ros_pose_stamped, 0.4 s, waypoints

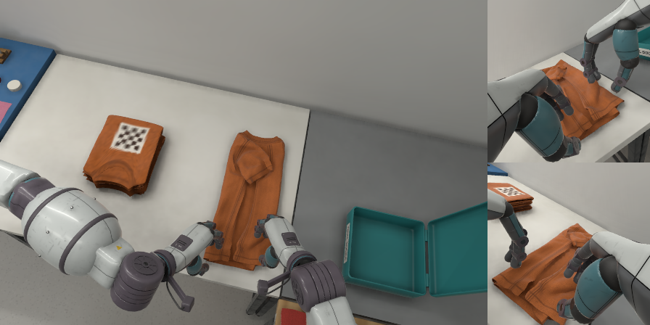R 579 -434 76, 4 24 -97, 98 20 9, 41, tips 21 27 153, 30 89 155, 6 89 154. L 536 -306 71, 6 -29 -96, -96 25 -13, 42, tips 21 -27 153, 30 -89 155, 6 -89 154. Base. Camera 311 -360 986, 48 1 -88, 15 -99 7
right_pose: {position: {x: 0.5793, y: -0.4342, z: 0.0759}, orientation: {x: -0.623, y: -0.773, z: -0.106, w: 0.061}}
right_gripper: {position: 0.0409}
right_thumb: {thumb_x: 0.0208, thumb_y: 0.0275, thumb_z: 0.1532}
right_index: {index_x: 0.0300, index_y: 0.0888, index_z: 0.1548}
right_middle: {middle_x: 0.0057, middle_y: 0.0888, middle_z: 0.1543}
left_pose: {position: {x: 0.5356, y: -0.3060, z: 0.0708}, orientation: {x: 0.596, y: -0.789, z: 0.134, w: 0.065}}
left_gripper: {position: 0.0417}
left_thumb: {thumb_x: 0.0214, thumb_y: -0.0270, thumb_z: 0.1530}
left_index: {index_x: 0.0302, index_y: -0.0889, index_z: 0.1545}
left_middle: {middle_x: 0.0057, middle_y: -0.0892, middle_z: 0.1544}
base: {forward: 0.0000, left: 0.0000, turn_left: 0.000}

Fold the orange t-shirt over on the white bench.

right_pose: {position: {x: 0.5416, y: -0.4404, z: 0.0588}, orientation: {x: -0.656, y: -0.741, z: -0.129, w: 0.062}}
right_thumb: {thumb_x: 0.0209, thumb_y: 0.0272, thumb_z: 0.1532}
right_middle: {middle_x: 0.0057, middle_y: 0.0882, middle_z: 0.1542}
left_pose: {position: {x: 0.5344, y: -0.3056, z: 0.0644}, orientation: {x: 0.599, y: -0.785, z: 0.146, w: 0.056}}
left_gripper: {position: 0.0420}
left_thumb: {thumb_x: 0.0215, thumb_y: -0.0267, thumb_z: 0.1531}
left_index: {index_x: 0.0301, index_y: -0.0890, index_z: 0.1545}
base: {forward: 0.0000, left: -0.0001, turn_left: 0.000}
